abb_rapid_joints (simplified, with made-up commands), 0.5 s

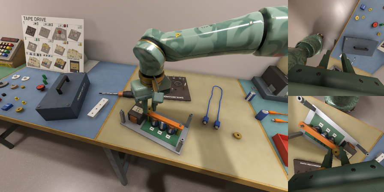R joints 125 13 -109 96 -96 89 -151, 491 -19 925, 0 1 -100, -36 93 1, 22. L joints 154 63 -109 101 -120 145 -109, 439 361 1124, 0 0 -100, 100 0 0, 36. Torso joints 216. Base. Head 0 43. Camera 204 0 1254, 73 0 -68, 0 -100 0
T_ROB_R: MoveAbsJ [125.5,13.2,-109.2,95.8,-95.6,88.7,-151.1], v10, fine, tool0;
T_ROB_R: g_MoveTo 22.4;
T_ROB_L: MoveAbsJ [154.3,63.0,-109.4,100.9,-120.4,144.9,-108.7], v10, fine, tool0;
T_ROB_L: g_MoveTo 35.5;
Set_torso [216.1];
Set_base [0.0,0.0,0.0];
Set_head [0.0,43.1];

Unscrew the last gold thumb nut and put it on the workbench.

T_ROB_R: MoveAbsJ [129.2,14.0,-107.7,94.7,-93.3,92.6,-153.3], v80, fine, tool0;
T_ROB_R: g_MoveTo 12.4;
